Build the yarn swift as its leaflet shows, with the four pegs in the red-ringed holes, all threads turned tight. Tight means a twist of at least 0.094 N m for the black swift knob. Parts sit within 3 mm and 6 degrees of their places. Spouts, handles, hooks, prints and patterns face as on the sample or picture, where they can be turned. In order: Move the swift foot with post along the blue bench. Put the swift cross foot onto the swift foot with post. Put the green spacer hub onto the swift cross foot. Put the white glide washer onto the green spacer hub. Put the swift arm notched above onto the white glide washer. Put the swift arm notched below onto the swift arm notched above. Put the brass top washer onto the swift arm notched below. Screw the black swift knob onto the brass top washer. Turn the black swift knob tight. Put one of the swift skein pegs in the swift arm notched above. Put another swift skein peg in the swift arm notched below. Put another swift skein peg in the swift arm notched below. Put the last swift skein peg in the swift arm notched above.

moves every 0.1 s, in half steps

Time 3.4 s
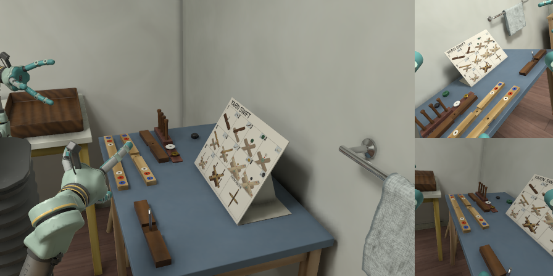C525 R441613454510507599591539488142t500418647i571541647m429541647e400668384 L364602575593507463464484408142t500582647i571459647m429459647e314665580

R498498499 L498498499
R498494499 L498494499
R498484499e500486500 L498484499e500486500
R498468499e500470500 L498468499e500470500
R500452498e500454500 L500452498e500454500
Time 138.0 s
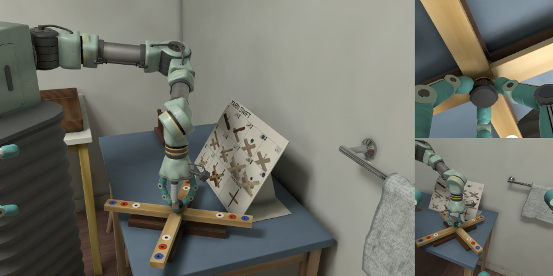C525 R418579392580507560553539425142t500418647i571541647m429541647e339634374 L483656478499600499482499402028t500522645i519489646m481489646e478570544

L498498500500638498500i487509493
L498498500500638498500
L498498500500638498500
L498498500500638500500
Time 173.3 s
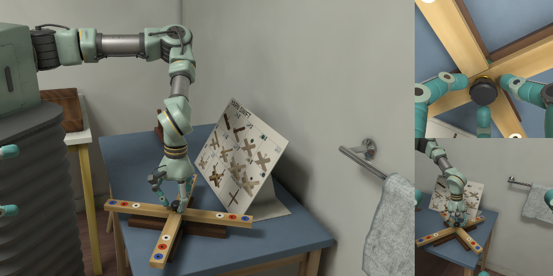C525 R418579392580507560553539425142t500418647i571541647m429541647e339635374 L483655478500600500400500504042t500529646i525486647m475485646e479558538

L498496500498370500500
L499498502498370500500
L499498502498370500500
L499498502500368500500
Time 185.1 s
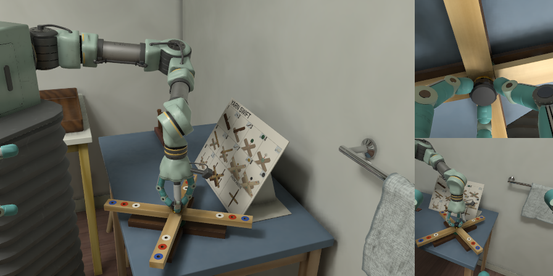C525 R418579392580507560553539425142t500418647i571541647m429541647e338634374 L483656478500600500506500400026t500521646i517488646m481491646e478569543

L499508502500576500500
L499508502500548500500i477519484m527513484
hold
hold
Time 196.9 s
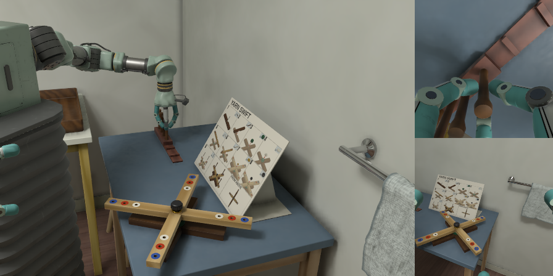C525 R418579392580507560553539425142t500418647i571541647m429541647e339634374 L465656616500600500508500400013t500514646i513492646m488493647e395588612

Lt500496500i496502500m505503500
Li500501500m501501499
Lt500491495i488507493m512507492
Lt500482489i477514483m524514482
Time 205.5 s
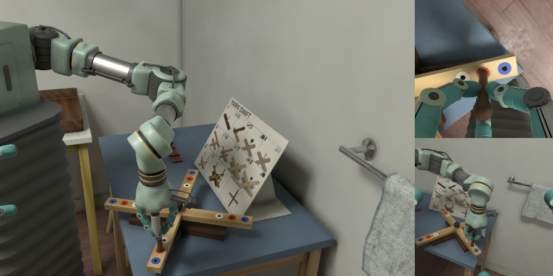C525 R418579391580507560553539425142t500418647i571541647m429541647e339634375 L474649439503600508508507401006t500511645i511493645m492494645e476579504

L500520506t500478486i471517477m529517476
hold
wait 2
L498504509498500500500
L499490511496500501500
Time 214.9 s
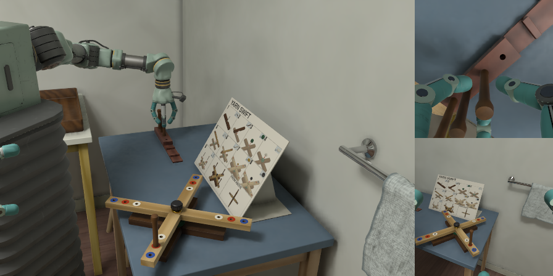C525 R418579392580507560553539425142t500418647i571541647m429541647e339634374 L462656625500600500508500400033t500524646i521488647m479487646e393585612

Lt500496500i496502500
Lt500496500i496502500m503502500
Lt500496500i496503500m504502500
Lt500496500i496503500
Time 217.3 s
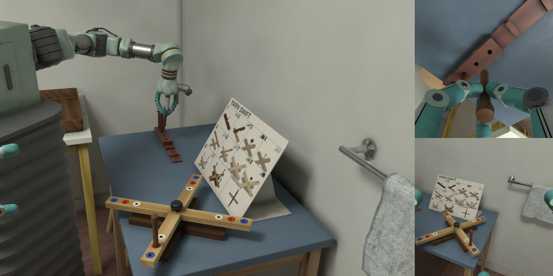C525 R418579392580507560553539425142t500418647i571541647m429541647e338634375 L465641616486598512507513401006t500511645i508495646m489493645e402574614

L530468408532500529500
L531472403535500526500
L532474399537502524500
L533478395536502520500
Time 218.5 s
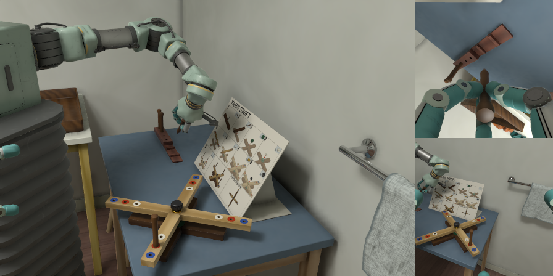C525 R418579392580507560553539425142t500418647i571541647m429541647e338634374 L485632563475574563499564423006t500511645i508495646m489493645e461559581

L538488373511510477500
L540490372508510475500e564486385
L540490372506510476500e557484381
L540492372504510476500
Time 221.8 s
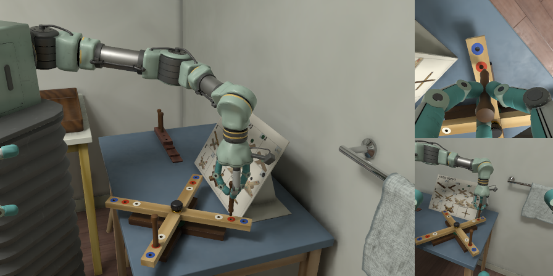C525 R418579392580507560553539425142t500418647i571541647m429541647e338634375 L520639467500600500508500400006t500511645i508495646m489494645e479572525

hold
L500502506
L502506510498500499500
L503510512
L502510508
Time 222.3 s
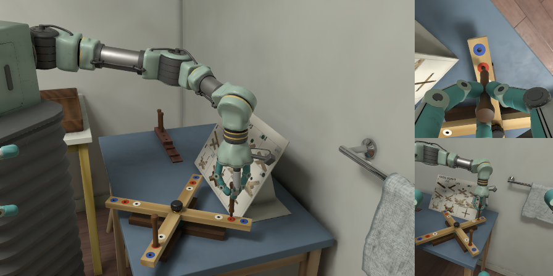C525 R418579392580507560553539425142t500418647i571541647m429541647e338634375 L520640468501600499508499400006t500511645i508495646m489494645e479573526

L499508504
L499506502
L498506500
L498508500500500502500
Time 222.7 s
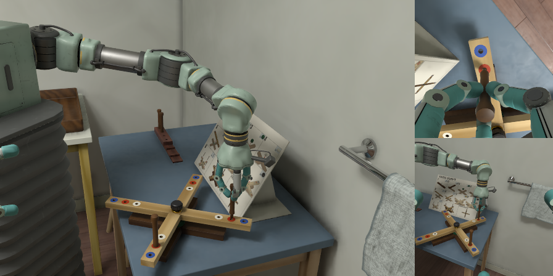C525 R418579392580507560553539425142t500418647i571541647m429541647e338634375 L520642469501600499508499400006t500511645i508495646m489494645e479574527

L502512500501500504500
L504514499502500508500
L506518499502500510500
L506520500502500510500t499477485i473516477m528518477
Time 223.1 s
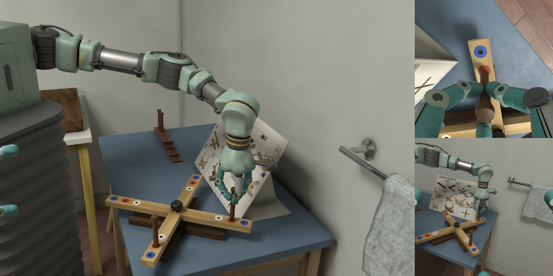C525 R418579392580507560553539425142t500418647i571541647m429541647e338634375 L521644468497600500508500400006t500511645i508495646m489494645e479575523

L502520501504500507500
L499518502
L497518503
L497520503
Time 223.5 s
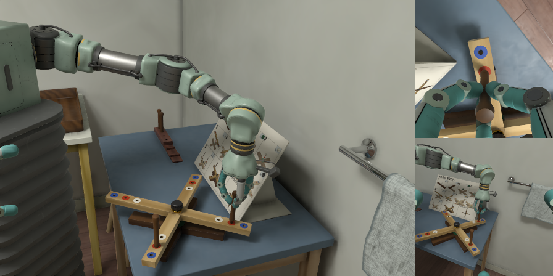C525 R418579391580507560553539425142t500418647i571541647m429541647e338634375 L522647468494600501508502400006t500511645i508495645m489494645e479576519

L497524503
L497526503
L495526503
L495522503
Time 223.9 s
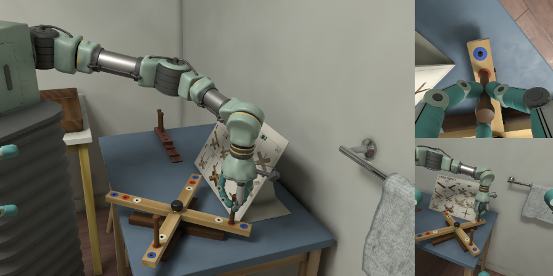C525 R418579391580507560553539425142t500418647i571541647m429541647e338634375 L521650468494600501508502400006t500511645i508495645m489494645e478578519

hold
L495516505
Li471517475m529517477
hold
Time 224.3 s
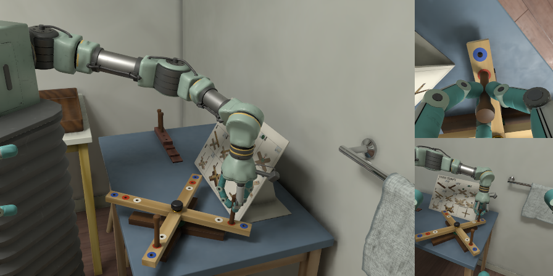C525 R418579391580507560553539425142t500418647i571541647m429541647e338634375 L522650468494600501508501400006t500511645i508495645m489493645e478578518

hold
L495500505500500498500
L494486508499500496500
L492476508498500490500
L487472507496500484500
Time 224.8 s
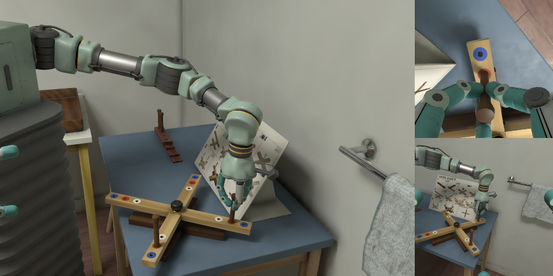C525 R418579391580507560553539425142t500418647i571541647m429541647e338634375 L521649468496600501508501400006t500511645i508495645m489494645e479577521

L488474501495504487500
L491484496497506495500t500483490i478513483m523513484
Lt500494497i492505495m508505496
Lt500501500i501500500m499500500
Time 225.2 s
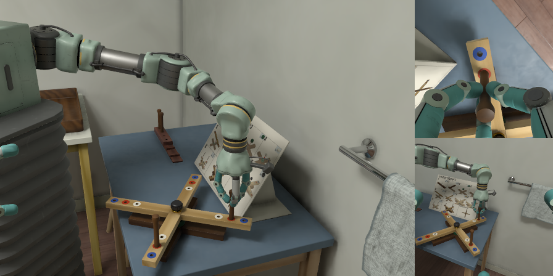C525 R418579392580507560553539425142t500418647i571541647m429541647e338634375 L520646468501600499506499400007t500512645i508495646m489493646e479576525

L498498499500502500500t500502500i501499500m498499500
Lt500503500i502499500m498499500
Lt500503499i503498499m497498499
Lt500508500i509495500m493496500
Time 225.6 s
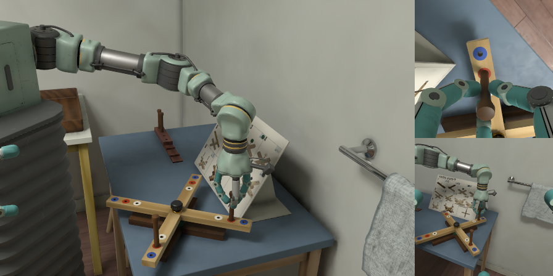C525 R418579391580507560553539425142t500418647i571541647m429541647e338634375 L520646468501600499505499400014t500515645i511493646m486492646e479576525

Lt500507501m495497501
Lm496498501
hold
hold
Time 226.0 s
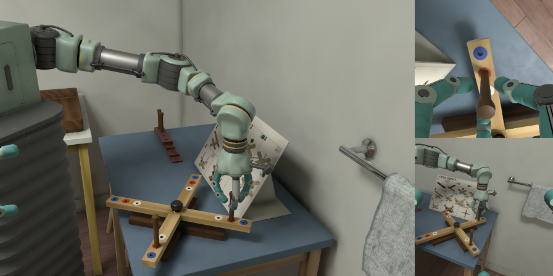C525 R418579392580507560553539425142t500418647i571541647m429541647e338634375 L520646468501600499505499400029t500523646i519489646m480489646e479576525

Lt500501500
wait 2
L498480500t500501500i502499500m499499500
L499460502502500500500e501486498
L503432512505500497500t500501500m499499500
L507416527511500495500
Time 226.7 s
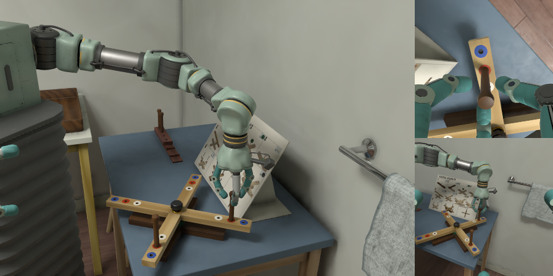C525 R418579392580507560553539425142t500418647i571541647m429541647e338634375 L520641468501600500505500400032t500524646i521488646m479488646e479573526

L506426550523500492500
L503446569534498489500
L496470583543498489500
L492480591545498489500
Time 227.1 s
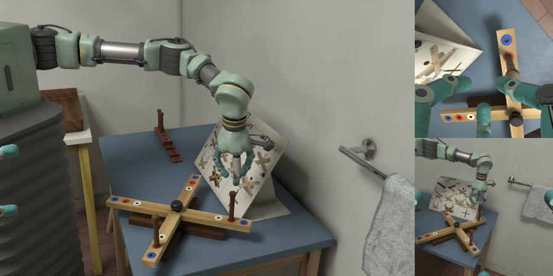C525 R418579392580507560553539425142t500418647i571541647m429541647e338634374 L521631478506599516506515401033t500524646i521488646m479488646e480564528

L485486597546498493500
L480488602546498495500
L475488607545498499500
L472490610544498501500
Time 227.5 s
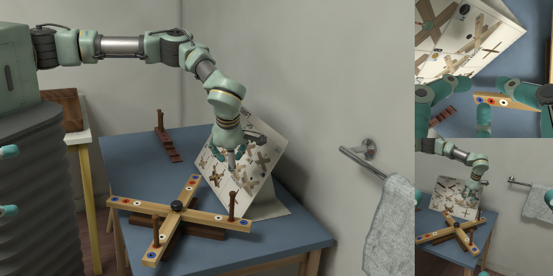C525 R418579392580507560553539425142t500418647i571541647m429541647e338634374 L519629495510591540507540409033t500524646i521488646m479488646e480558531

L467492614541496506500
L464494618539494509500
L461494623534494512500
L458496626531494515500
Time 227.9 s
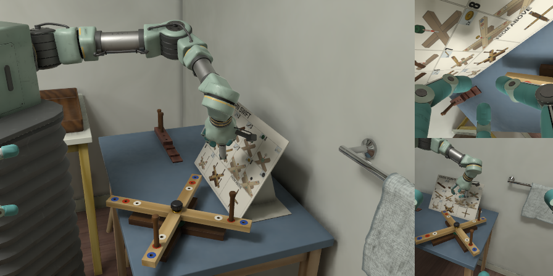C525 R418579392580507560553539425142t500418647i571541647m429541647e338634374 L513628514505580560507559420033t500524646i521488646m479488646e479554537

L456496629523492519500
L452498630518492520500e484496574
L448496631510490522500e477498588
L446498631504490524500
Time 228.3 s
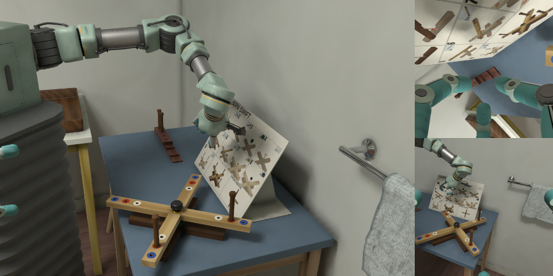C525 R418579392580507560553539425142t500418647i571541647m429541647e338634374 L505628536494573568503568427033t500524646i521488646m479488646e476553550

L446498631498490523500
L444500632496490524500
L444500630493490522500
L442500630491490523500
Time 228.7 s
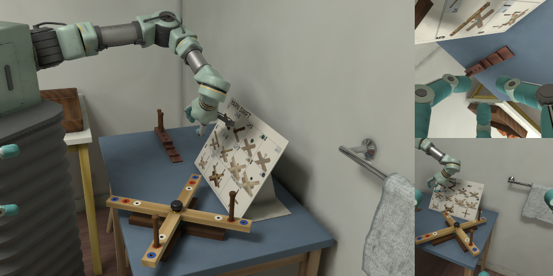C525 R418579392580507560553539425142t500418647i571541647m429541647e338634375 L496628557480572566498567426033t500524646i521488646m479488646e469552567

L442500628489490521500
L442502628485490520500
L441502626479490516500e415526606
L441504626476490512500e402542609
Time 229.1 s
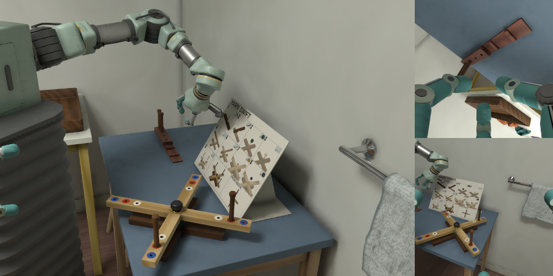C525 R418579392580507560553539425142t500418647i571541647m429541647e338634374 L487628578468575558495560420033t500524646i521488646m479488646e457553585

L439506625470492505500e385556609
L438506623469494500500e375558600
Re500498498 L439506618466494494500e370552589
L441506616465496490500e374540573
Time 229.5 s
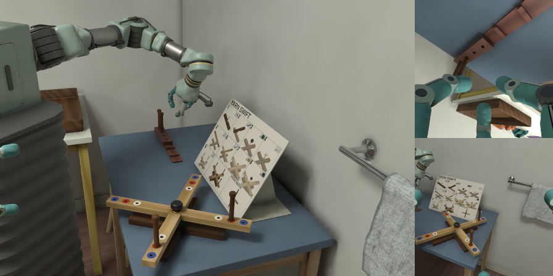C525 R418579392580507560553539425142t500418647i571541647m429541647e338634374 L477630598465584542498544410033t500524646i521488646m479488646e436563603

L442504614466496486500e374518563
L443504611466498480500
L446506606466498473500
L449508601468498471500
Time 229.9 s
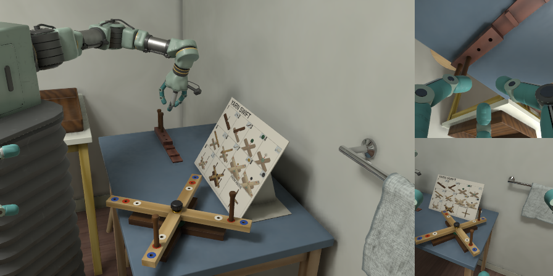C525 R418579392580507560553539425142t500418647i571541647m429541647e338634374 L468632616473593523504525403033t500524646i521488646m479488646e415566612

L450512595469498467500
L452518588471500466500e394546512
L457526577473500468500e406554503
L464534563478500470500
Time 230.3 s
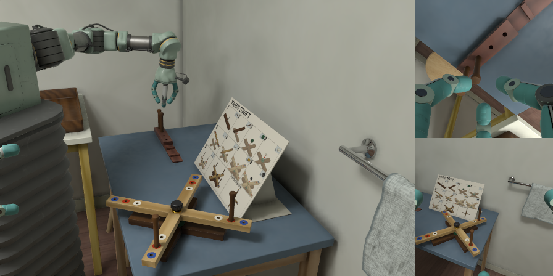C525 R418579392580507560553539425142t500418647i571541647m429541647e338634374 L461635630491599506507507400033t500524646i521488646m479488646e397573615

L475538539486500479500
L486534520
L495522505
hold
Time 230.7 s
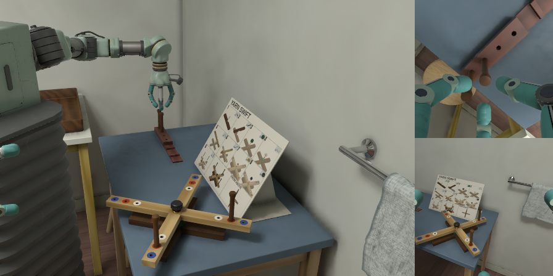C525 R418579392580507560553539425142t500418647i571541647m429541647e338634374 L458641635500600500508500400033t500524646i521488646m479488646e392578614

hold
hold
hold
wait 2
L497496497
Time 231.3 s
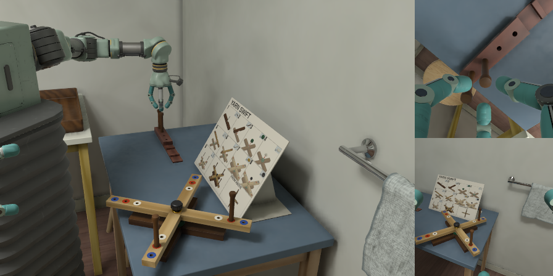C525 R418579392580507560553539425142t500418647i571541647m429541647e338634374 L458642635500600500508500400033t500524646i521488646m479488646e391579614

hold
hold
hold
L498514499
L498532499
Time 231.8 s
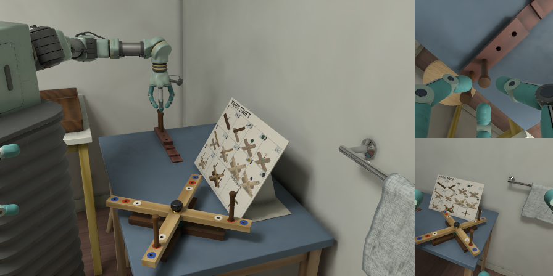C525 R418579392580507560553539425142t500418647i571541647m429541647e338634374 L458642635500600500507500400033t500524646i521488646m479488646e391579614

L498554499e506534492
L498564500e508540490
L498558499e508538490
L498544500
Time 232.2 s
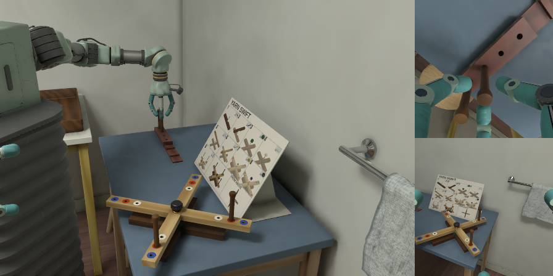C525 R418579392580507560553539425142t500418647i571541647m429541647e338634374 L458652635500600500507500400033t500524646i521488646m479488646e392584613

L498524499
hold
hold
L498498499t500497500i497502500m503502500
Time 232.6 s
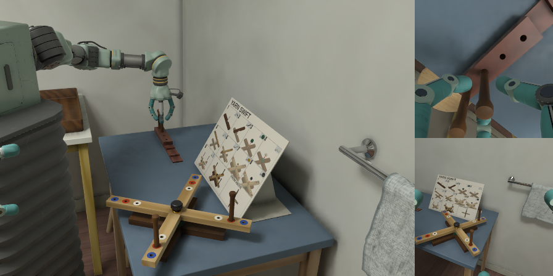C525 R418579392580507560553539425142t500418647i571541647m429541647e338634374 L458656635500600500508500400033t500524646i521488646m479488646e393586612

Lt500496500m504502500
Lt500496500i497502500m504502500
Lt500496500i497502500m504503500
Lt500496500i497502500m504503500
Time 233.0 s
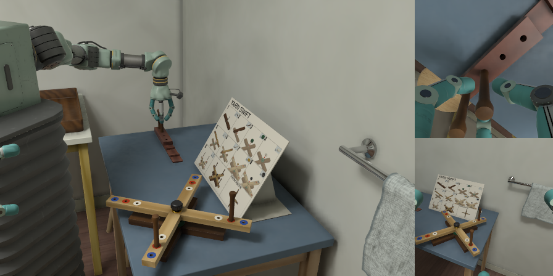C525 R418579392580507560553539425142t500418647i571541647m429541647e338634374 L458656635500600500507500400022t500519646i517490646m484491647e393586612

Lt500496500i497502500m504503500
Lt500496500i496502500m504502500
Lt500496500m504502500
Lt500496500i496502500m504502500
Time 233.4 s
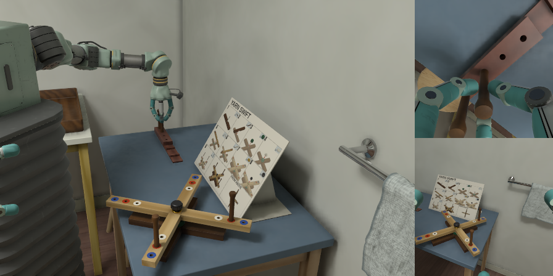C525 R418579392580507560553539425142t500418647i571541647m429541647e338634374 L458656635500600500507500400013t500514646i513492646m488493647e393586612

Lt500496500i496502500m505503500
Lt500501500i496502500m500500499
Lt500495498i495503497m507504496
Lt500485492i483510489m519511487
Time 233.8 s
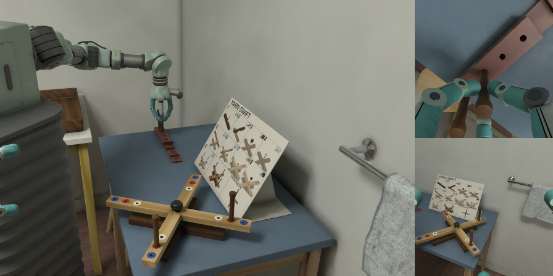C525 R418579392580507560553539425142t500418647i571541647m429541647e338634374 L458656635500600500507500400009t500513647i511494646m489494647e393586612

Lt500480489i479513484m524514483
Lt500482489i479512485
Lt500483490
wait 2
L498484500
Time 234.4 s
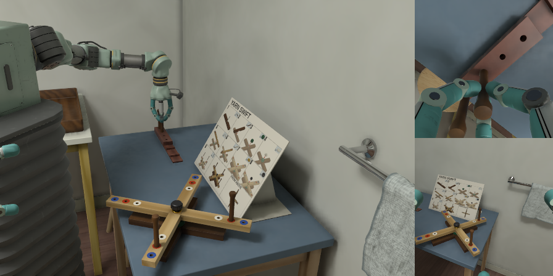C525 R418579392580507560553539425142t500418647i571541647m429541647e338634374 L458656635500600500507500400007t500511646i511494646m490494646e393586612

L498468499
L498446492503500503500
L496432483506500509500
L497432464513500519500e521448511
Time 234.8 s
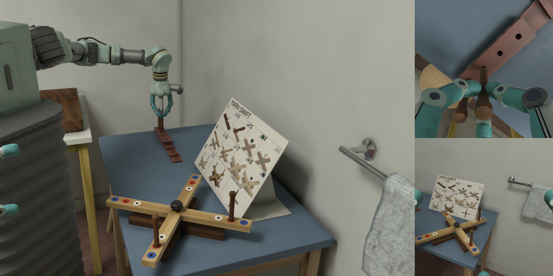C525 R418579392580507560553539425142t500418647i571541647m429541647e338634374 L458649634498600501507501400007t500511646i511494646m490494646e392582613

L498440443519500528500e539446509
L500452426525500535500e559438506
L499460416528500536500t500482489i478513484m524514482e570434501
L497468408530500536500t500480487i475514481m526516479e587434494
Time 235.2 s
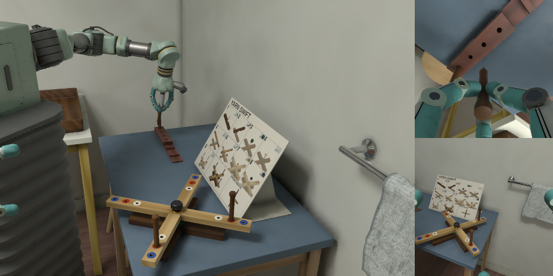C525 R418579392580507560553539425142t500418647i571541647m429541647e338634374 L458640624481597514506515401007t500511646i511494646m490494646e400572615

L498472402529500534500t500477485i472516478m529518476e594446487
L498476395531500531500i471516476m530518474e606458477
L501476388532500529500t500477485m530518475e614468469
L501478380534502522500
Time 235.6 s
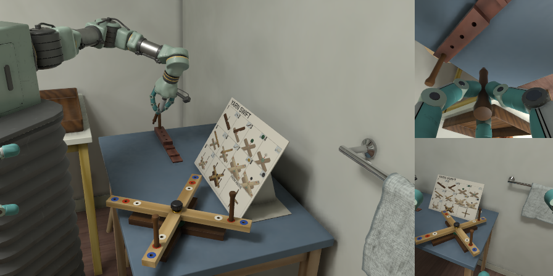C525 R418579392580507560553539425142t500418647i571541647m429541647e338634374 L458636608464588530501533406007t500511645i510494645m490494646e416564612

L501482374534504518500
L504482367531504509500t500479487i474515480m528517478
L503484363530506503500t500484491i479511486m522514485
L502484361525506494500m522514484
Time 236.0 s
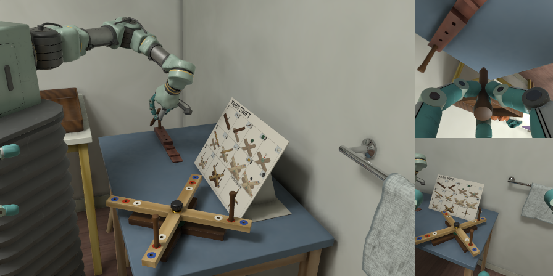C525 R418579392580507560553539425142t500418647i571541647m429541647e338634374 L459633587459578547496550414007t500511646i510494645m490494646e434563604

L502486359521508486500e609504425
L502486361515508480500e607494415
L500486362513510476500e604488406
L499488364510510475500t500482489i478512484m524514482e604480396
